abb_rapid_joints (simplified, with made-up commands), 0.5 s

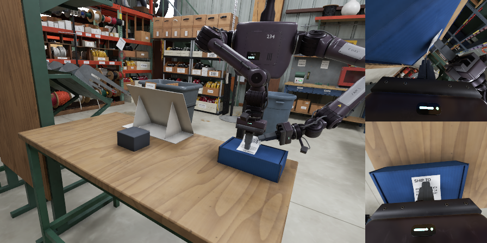R joints 87 1 -120 80 -60 2 1, 447 28 97, 0 0 -100, -19 -98 0, 0. L joints 61 60 -123 104 16 24 -5, 378 75 118, 21 -91 -35, 66 -13 74, 0. Torso joints 895. Base. Camera 1281 64 427, -89 -36 -29, -39 92 6
T_ROB_R: MoveAbsJ [87.5,1.0,-119.5,79.7,-60.3,2.2,1.2], v10, fine, tool0;
T_ROB_R: g_MoveTo 0.0;
T_ROB_L: MoveAbsJ [61.4,59.7,-123.0,103.9,15.6,24.2,-4.9], v10, fine, tool0;
T_ROB_L: g_MoveTo 0.0;
Set_torso [894.9];
Set_base [0.0,0.0,0.0];

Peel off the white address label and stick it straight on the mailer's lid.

T_ROB_R: MoveAbsJ [87.5,1.0,-119.5,79.6,-60.4,2.3,1.1], v10, fine, tool0;
T_ROB_L: MoveAbsJ [61.4,59.7,-123.0,103.9,15.6,24.2,-5.0], v10, fine, tool0;
T_ROB_L: g_MoveTo 0.3;
Set_base [0.0,-0.1,0.0];
